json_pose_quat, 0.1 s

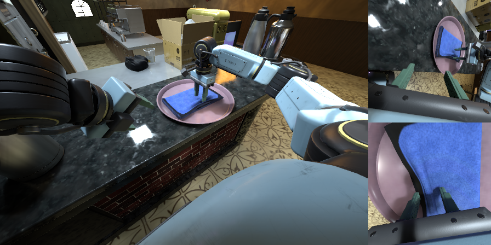R 473 -413 1051, 0 0 -100, 100 -1 0, 46. L 361 -92 1171, 37 -56 -74, -5 -80 59, 70. Camera 87 -47 1397, 58 -40 -71, -57 -82 0
{"right": {"position": [0.473, -0.413, 1.051], "rotation": [0.001, 0.710, 0.704, 0.001], "gripper": 0.046}, "left": {"position": [0.361, -0.092, 1.171], "rotation": [0.311, 0.931, 0.038, 0.188], "gripper": 0.070}}

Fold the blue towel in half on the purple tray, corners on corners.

{"right": {"position": [0.473, -0.420, 1.036], "rotation": [0.002, 0.711, 0.703, -0.001]}}
